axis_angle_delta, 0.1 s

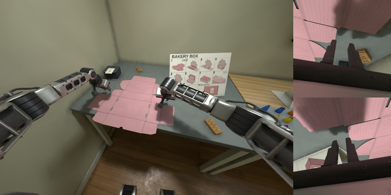R 590 -72 836, 47 -7 -88, 15 99 0, 19. L 654 350 837, 46 -7 -88, 15 99 0, 28. Base. Camera 121 7 1298, 71 7 -70, 9 -100 0

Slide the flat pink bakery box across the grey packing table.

right position: 0.0 0.1 -2.3; rotation: 0.21 0.97 0.08 0.1; gripper: 0.0
left position: -0.1 -0.1 -2.3; gripper: 0.0
base: 0.0 0.0 0.0
